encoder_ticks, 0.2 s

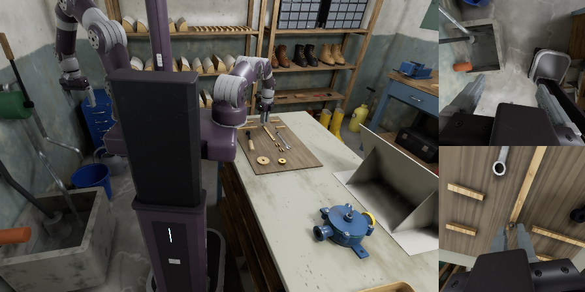R joints 21 77 12 40 -1 51 112, 567 -390 56, -1 -1 -100, -73 69 0, 21. L joints 60 11 31 100 0 39 -60, 239 499 263, 0 0 -100, 0 -100 0, 94. Torso joints 800. Base. Camera -704 -206 716, 82 6 -56, 8 -100 2
2292,2925,2189,2502,2039,2625,3327,21,2733,2169,2397,3184,2049,2490,1362,94,800,0,0,2048

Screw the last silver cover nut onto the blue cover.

2292,2933,2191,2498,2041,2615,3324,21,2733,2170,2397,3183,2049,2490,1362,94,800,0,0,2048
